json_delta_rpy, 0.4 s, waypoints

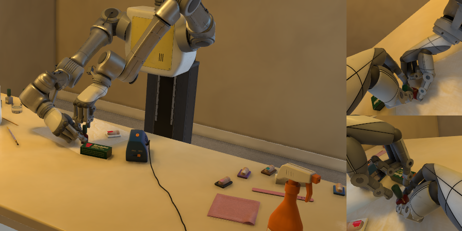R 733 101 21, -50 63 -59, 78 63 0, 6, tips 16 36 133, 17 68 135, 7 48 67, -11 46 60. L 735 101 66, 0 -2 -100, -100 6 0, 12, tips 15 -31 134, 16 -71 135, 7 -46 80, -11 -44 71. Camera 1949 1025 637, -85 -41 -32, -46 88 8

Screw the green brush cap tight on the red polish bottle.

{"right": {"position": {"x": 0.4, "y": 0.3, "z": -4.0}, "rotation": {"roll": -0.1, "pitch": 0.1, "yaw": -0.5}, "grip": 0.00, "thumb": {"thumb_x": 2.1, "thumb_y": 32.4, "thumb_z": -14.1}, "index": {"index_x": 6.0, "index_y": -33.7, "index_z": -16.8}, "middle": {"middle_x": 0.0, "middle_y": 0.1, "middle_z": 0.0}, "ring": {"ring_x": 0.0, "ring_y": -0.2, "ring_z": 0.4}}, "left": {"position": {"x": -3.7, "y": 2.9, "z": -2.0}, "rotation": {"roll": 1.0, "pitch": 0.0, "yaw": 35.4}, "thumb": {"thumb_x": 0.2, "thumb_y": -0.1, "thumb_z": 0.0}, "index": {"index_x": -0.1, "index_y": 0.4, "index_z": 0.0}, "middle": {"middle_x": -0.1, "middle_y": -0.1, "middle_z": -0.4}, "ring": {"ring_x": 0.0, "ring_y": 0.1, "ring_z": -0.6}}}
